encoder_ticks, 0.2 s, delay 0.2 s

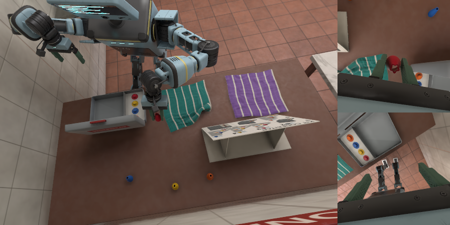R joints 162 36 -88 101 -51 108 -109, 402 -158 1177, 0 0 -100, 0 -100 0, 110. L joints 140 51 -92 98 87 -89 54, 588 297 1034, 35 5 -94, 13 -99 0, 33. Torso joints 354. Base. Camera 906 502 1816, -40 -18 -90, -19 98 -11
3890,2458,1042,3194,1467,3272,813,110,3642,2625,1002,3160,3039,1030,2666,33,354,0,0,2048

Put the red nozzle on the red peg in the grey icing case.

3891,2457,1043,3193,1467,3273,813,110,3678,2580,1024,3310,3082,973,2890,30,354,0,0,2048
